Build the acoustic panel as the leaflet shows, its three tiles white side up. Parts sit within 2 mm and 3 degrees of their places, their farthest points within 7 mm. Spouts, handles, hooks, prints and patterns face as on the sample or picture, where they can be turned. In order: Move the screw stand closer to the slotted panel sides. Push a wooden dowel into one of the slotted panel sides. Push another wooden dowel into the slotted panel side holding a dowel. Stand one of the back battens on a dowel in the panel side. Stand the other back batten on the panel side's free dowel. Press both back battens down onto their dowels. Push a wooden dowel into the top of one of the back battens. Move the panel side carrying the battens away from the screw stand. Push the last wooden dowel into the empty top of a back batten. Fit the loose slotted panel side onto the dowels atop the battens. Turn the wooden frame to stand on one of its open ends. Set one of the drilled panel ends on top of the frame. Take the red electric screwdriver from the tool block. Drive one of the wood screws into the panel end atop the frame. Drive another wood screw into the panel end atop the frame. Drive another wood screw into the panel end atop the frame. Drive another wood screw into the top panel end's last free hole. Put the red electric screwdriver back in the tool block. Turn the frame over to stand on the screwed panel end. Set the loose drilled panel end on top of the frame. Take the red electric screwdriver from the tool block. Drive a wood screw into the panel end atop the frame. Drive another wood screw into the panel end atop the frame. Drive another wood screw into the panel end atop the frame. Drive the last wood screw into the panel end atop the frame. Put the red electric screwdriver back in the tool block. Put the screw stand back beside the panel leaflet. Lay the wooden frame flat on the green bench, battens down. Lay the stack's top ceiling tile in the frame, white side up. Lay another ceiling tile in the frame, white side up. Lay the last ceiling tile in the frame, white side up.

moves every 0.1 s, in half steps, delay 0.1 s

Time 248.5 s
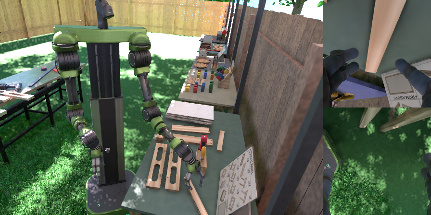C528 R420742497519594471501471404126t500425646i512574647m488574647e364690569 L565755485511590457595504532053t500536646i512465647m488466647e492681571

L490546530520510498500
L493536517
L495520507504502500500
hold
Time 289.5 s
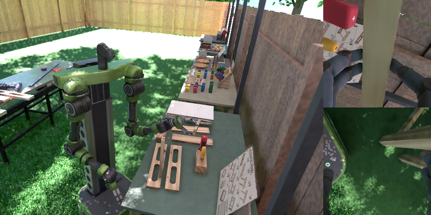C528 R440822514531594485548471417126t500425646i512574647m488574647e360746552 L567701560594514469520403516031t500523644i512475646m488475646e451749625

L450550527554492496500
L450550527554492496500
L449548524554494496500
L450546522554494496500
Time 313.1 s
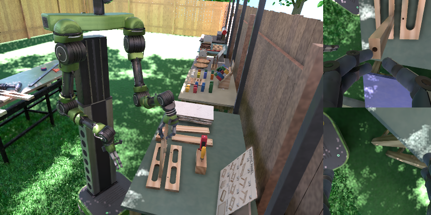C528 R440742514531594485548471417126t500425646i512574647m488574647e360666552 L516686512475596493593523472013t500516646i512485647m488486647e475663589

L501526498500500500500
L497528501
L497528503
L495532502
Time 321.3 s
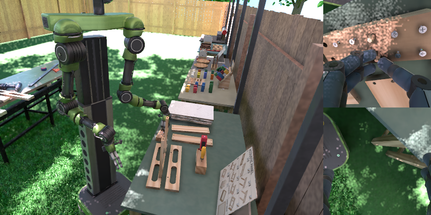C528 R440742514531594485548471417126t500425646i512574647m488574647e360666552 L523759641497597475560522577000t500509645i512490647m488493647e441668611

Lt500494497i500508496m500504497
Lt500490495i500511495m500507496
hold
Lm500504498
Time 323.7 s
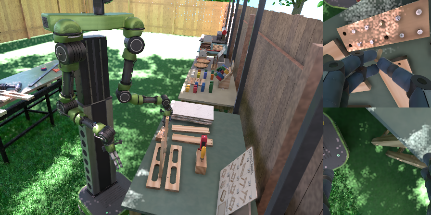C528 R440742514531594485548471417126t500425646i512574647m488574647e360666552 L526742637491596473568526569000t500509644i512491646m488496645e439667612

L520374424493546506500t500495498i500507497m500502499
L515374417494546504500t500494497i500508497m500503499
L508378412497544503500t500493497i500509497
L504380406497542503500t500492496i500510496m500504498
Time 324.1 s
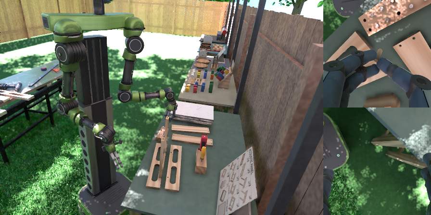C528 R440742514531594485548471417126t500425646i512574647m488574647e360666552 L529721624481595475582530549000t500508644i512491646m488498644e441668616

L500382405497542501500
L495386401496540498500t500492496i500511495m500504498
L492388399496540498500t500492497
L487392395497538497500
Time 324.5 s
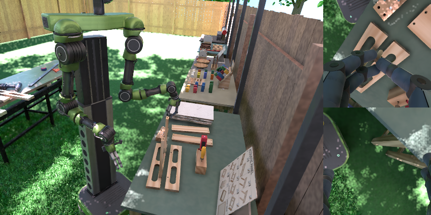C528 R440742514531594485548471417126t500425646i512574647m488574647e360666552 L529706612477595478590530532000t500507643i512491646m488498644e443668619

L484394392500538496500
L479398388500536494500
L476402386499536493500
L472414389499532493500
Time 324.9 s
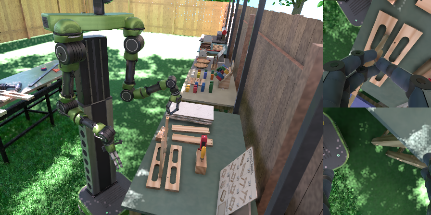C528 R440742514531594485548471417126t500425646i512574647m488574647e360666552 L527690595475595483595527514000t500507644i512491646m488498644e450669621

L472428395499530493500
L476462421500522494500
L483494447
L489510474499506497500
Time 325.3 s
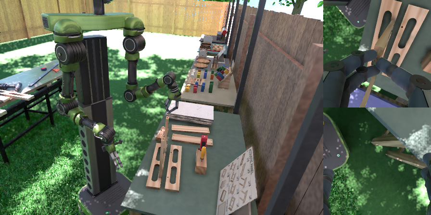C528 R440742514531594485548471417126t500425646i512574647m488574647e360666552 L524680581477596487597523499000t500507644i512491646m488498644e455670620

Lt500496498i500509496m500501500
Lt500499500i500506498m500498501
L498502499
hold
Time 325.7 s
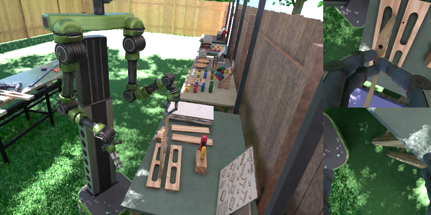C528 R440742514531594485548471417126t500425646i512574647m488574647e360666552 L523682578477597487597523498000t500508644i512491647m488497644e454669621

Lt500497499
hold
hold
L497504503490500502500
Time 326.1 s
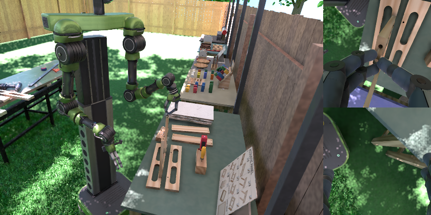C528 R440742514531594485548471417126t500425646i512574647m488574647e360666552 L523682578477597487597523498000t500508645i512491647m488497645e454669621

L496508505483500504500
L496512505478500506500
L494512504478500506500
L497508503483500504500
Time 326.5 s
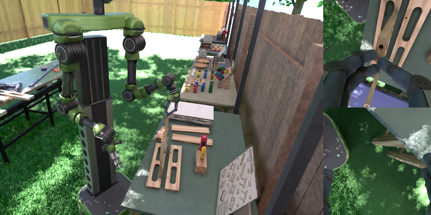C528 R440742514531594485548471417126t500425646i512574647m488574647e360666552 L523683578475594478597525495000t500508645i512491647m488497645e451669622

hold
L497502501
hold
hold
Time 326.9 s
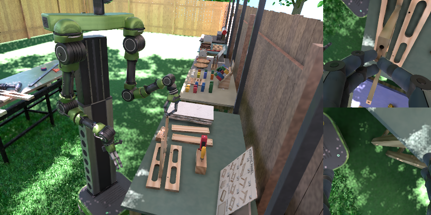C528 R440742514531594485548471417126t500425646i512574647m488574647e360666552 L522684578474593474597525494000t500508645i512491647m488497645e450669622

hold
L499504502
L499508502
L497512501
L497512501
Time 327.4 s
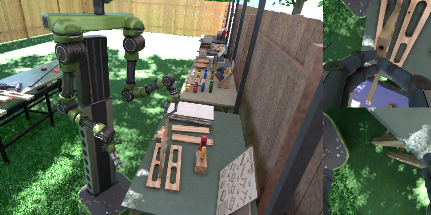C528 R440742514531594485548471417126t500425646i512574647m488574647e360666552 L522685578474593474597525494000t500508645i512491647m488497645e449669622

L497510501t500496499m500501500
Lt500495498i500507497m500502500
Li500503499m500501500
Lt500498499
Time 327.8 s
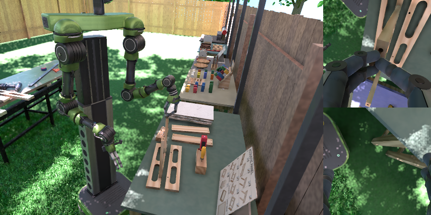C528 R440742514531594485548471417126t500425646i512574647m488574647e360666552 L522686578474593474597525494000t500506644i512496645m488497645e449669622

hold
Lt500497499i500502499m500503499
Lt500496498i500503499m500504499
Lt500494497i500504498m500505498
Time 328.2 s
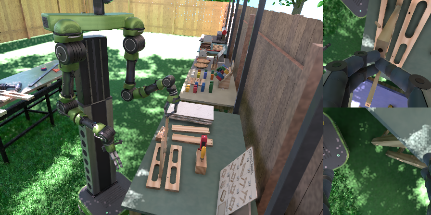C528 R440742514531594485548471417126t500425646i512574647m488574647e360666552 L522686578474593474597525494000t500505644i512496645m488497645e449669623

Lt500493497i500505498m500505498
L497504501t500492496i500506497m500506497
L497506501t500493497i500505498
Lt500499500i500500501m500501500
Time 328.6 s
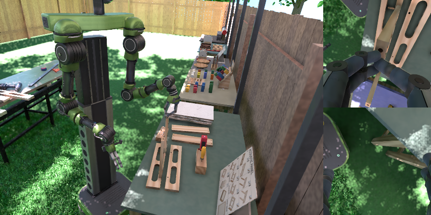C528 R440742514531594485548471417126t500425646i512574647m488574647e360666552 L522687578474593474597525494000t500504643i512497645m488498645e448669623

Lt500502501i500499501m500499501
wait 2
L497496501t500501500i500498500m500499500
L497494501t500505501i500494501m500494501
L499488502t500509501i500490501m500490501
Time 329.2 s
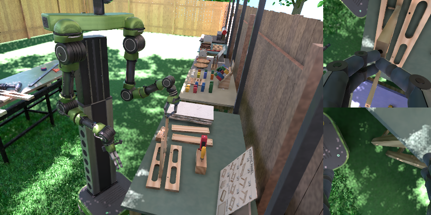C528 R440742514531594485548471417126t500425646i512574647m488574647e360666552 L522687578474593474597525494000t500507644i512495646m488496646e448669623

L500486500m500490501
L500480500
L500474500m500497500
L504474495507502499500
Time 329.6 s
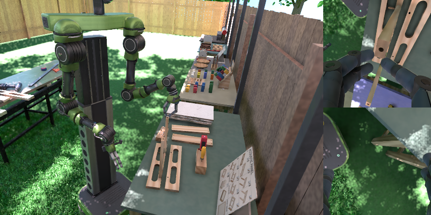C528 R440742514531594485548471417126t500425646i512574647m488574647e360666552 L522685578474593474597525494012t500515645i512486647m488486647e449669622

L512478492515504495500t500501500
L516488487522506494500
L518496488522506494500
L513508490517504496500
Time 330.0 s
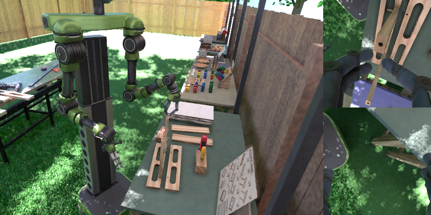C528 R440742514531594485548471417126t500425646i512574647m488574647e360666552 L524682577476596483597524494013t500516645i512486647m488486647e455670620

L507518494
L501526498
L497530501
L497530501501500498500
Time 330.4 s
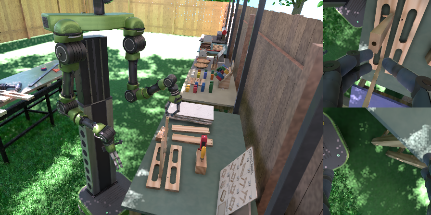C528 R440742514531594485548471417126t500425646i512574647m488574647e360666552 L525685576476596488597523494013t500516645i512486647m488486647e455670620

L497528501
L496528500
L496528500
L496526500
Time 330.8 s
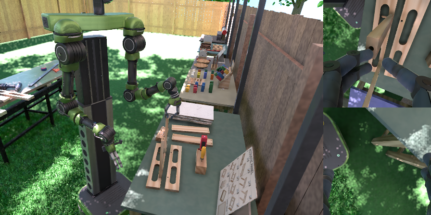C528 R440742514531594485548471417126t500425646i512574647m488574647e360666552 L525689576477597488597523494013t500516645i512486647m488486647e453669622

L496524500
L496524500i500499501
hold
Li500497504
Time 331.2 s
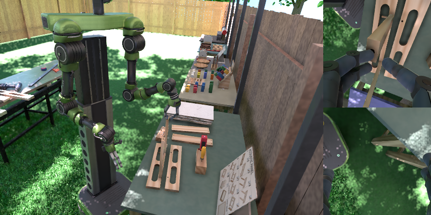C528 R440742514531594485548470417126t500425646i512574647m488574647e360665552 L524690576477597488597522494012t500516645i512488643m488486647e452669622

Li500496505
Li500495506
hold
Li500494507
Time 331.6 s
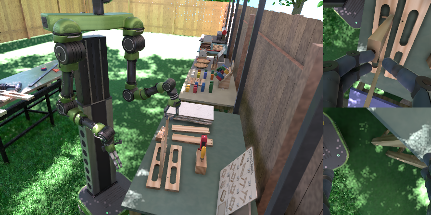C528 R440742514531594485548470417126t500425646i512574647m488574647e360666552 L525690576477597488597522494012t500516645i512487643m488486647e453669622

L499510502
L500498500i500494507
L500484500
L500472500i500494505
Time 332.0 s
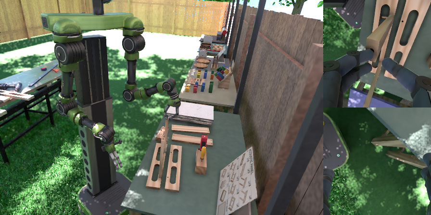C528 R440742514531594485548470417126t500425646i512574647m488574647e360666552 L525690576477597488597523495013t500516645i512486647m488486647e453670621

L497460501i500494503
L497450501i500498500
L497450503i500503497
L497454501i500504496
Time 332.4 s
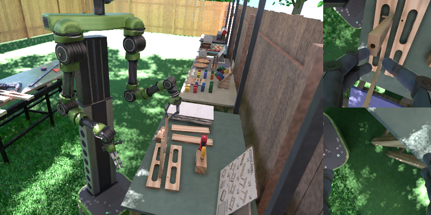C528 R440742514531594485548471417126t500425646i512574647m488574647e360666552 L525684576477597488597523494015t500516645i512481650m488486647e456670620

L497468501i500503497
hold
hold
L499496502
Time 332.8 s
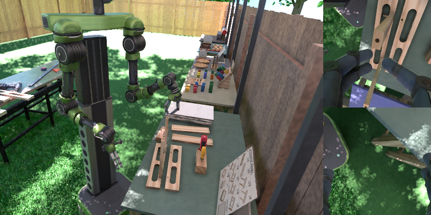C528 R440742514531594485548471417126t500425646i512574647m488574647e360666552 L525679576477597488597522494013t500516645i512485647m488486647e458670619

hold
hold
L499510502
L501522503
L501532503
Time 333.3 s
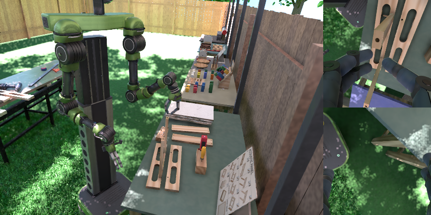C528 R440742514531594485548471417126t500425646i512574647m488574647e360666552 L525680576477597488597522494013t500516645i512485647m488486647e457670619

L501534503
L499534502
L497532501
L497530501
